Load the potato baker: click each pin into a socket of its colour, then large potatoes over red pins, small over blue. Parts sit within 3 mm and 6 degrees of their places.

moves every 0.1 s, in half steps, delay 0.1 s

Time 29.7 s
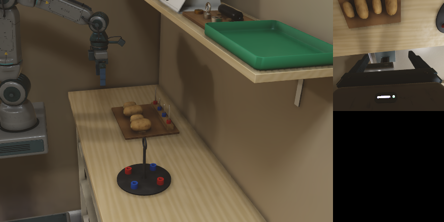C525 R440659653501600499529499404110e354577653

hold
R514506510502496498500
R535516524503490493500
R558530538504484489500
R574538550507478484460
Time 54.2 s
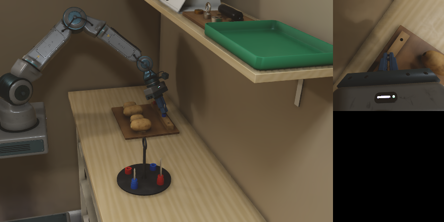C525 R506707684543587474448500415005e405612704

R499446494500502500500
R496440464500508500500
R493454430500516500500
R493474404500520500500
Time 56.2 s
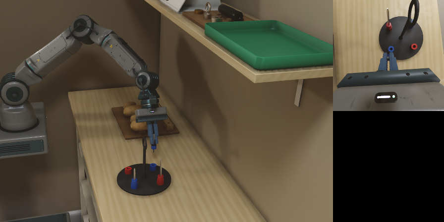C525 R497696590515587452404500472005e423613670

R499532470500508500500
R500524488
R499508496
hold
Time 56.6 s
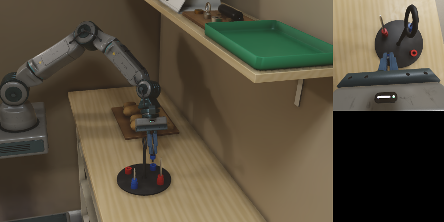C525 R497701583512587452403500476005e428617665

hold
hold
hold
R502510500
R504520499
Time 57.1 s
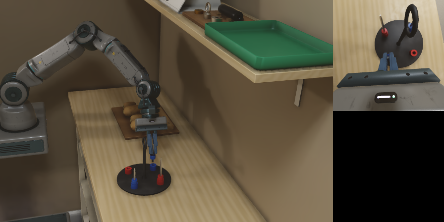C525 R497701583512587452403500476005e428617665

R504524499
R500522500
R498524500
R500530500
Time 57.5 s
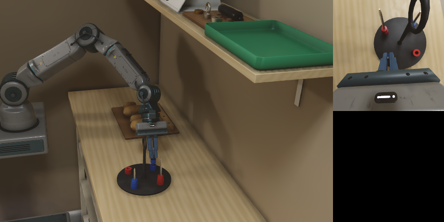C525 R497706583512587452403500476005e429620665

R500532500
R500530500
R500524500
hold
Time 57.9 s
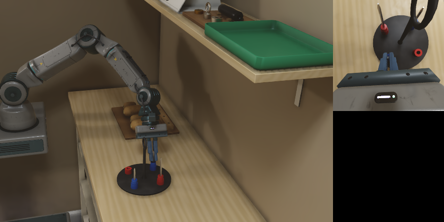C525 R497708583513586451403501476005e430621665

R500516500
R500506500
R500500500
R500496500
hold
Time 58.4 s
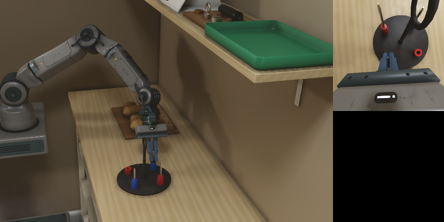C525 R497708583512587451403500476005e430621665

hold
R500494500500500500529
hold
hold
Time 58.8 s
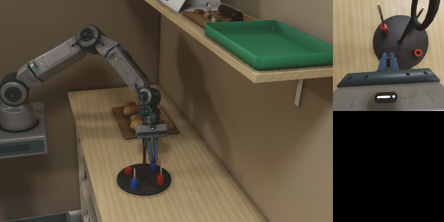C525 R498708583512587451403500476023e430621665

hold
R497488507500498500500e496496511
R495464517500492500500
R486444537500484500500
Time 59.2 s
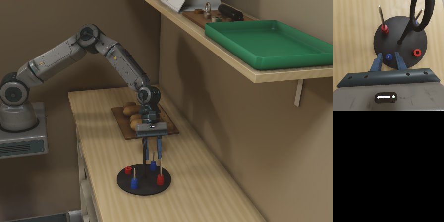C525 R497706584513587452403500475034e430620665

R476438559500472500500
R467452575500464500500
R460472582500462500500
R464490584502462502500
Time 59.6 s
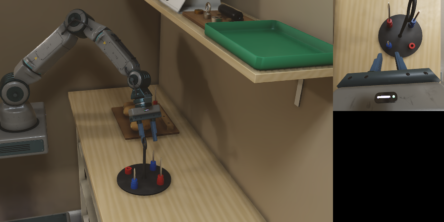C525 R492695597523586455411500455034e418607671

R472496582502462502500
R482496581500462502500
R488496579500462502500
R496496578502462502500
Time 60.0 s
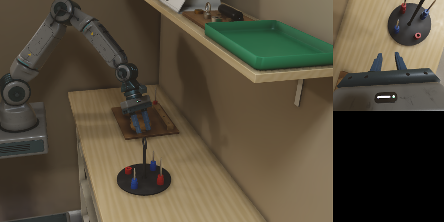C525 R487693614533587463426500432034e404596673

R499494573502462502500
R503494573502462502500
R505494572500462502500
R508494568500462500500
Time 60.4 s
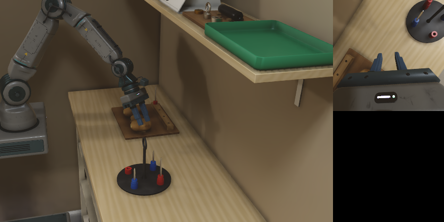C525 R487692630541588475448500415034e396590670

R508494566502462500500
R508494566502462500500
R510492565500462500500
R510494563500460500500
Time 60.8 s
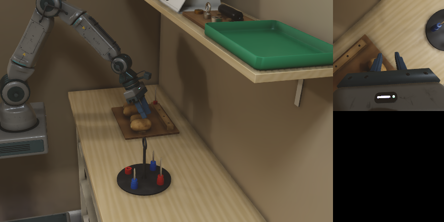C525 R488691644546588487473500404034e392588666

R510494563502460500500
R507494562502462500500
R505494562500462500500
R505494562500462500500
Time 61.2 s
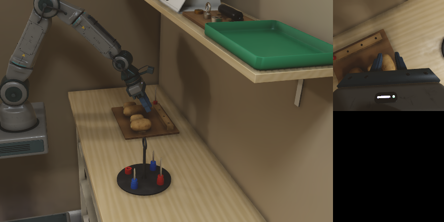C525 R490690657548588500501500400034e391586662

R505494560502462498500
R505494560502462498500
R505494560502462500500
R503494560502460500500
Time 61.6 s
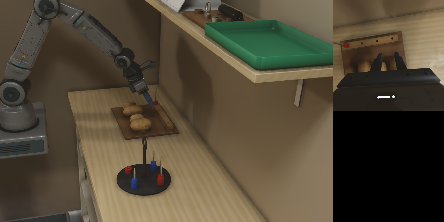C525 R491689670547587513528499404034e391587658

R501496559502460500500
R501496559502462498500
R501496561500462500500
R501494561500462500500
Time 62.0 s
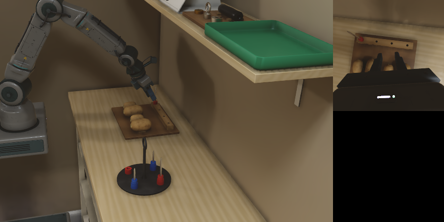C525 R491688682542587527554500416034e394588654

R499496561502462500500
R497498562502462500500
R497498562502462500500
R497502564502462500500
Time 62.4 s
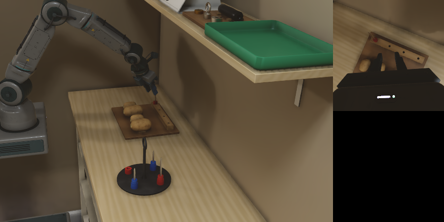C525 R491687695533587537575500434034e399590653

R499508563502462500500
R501516559500462500500
R503522550500466500500
R502520534502478500500
